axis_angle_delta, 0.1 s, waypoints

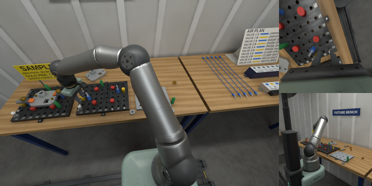R 442 444 123, 0 0 -100, -94 34 0, 29. Base. Camera 7 141 665, 62 -7 -78, -12 -99 0

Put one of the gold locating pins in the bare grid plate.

position: 4.8 -10.9 1.5; rotation: 0.00 0.02 -1.00 23.7; gripper: 3.7
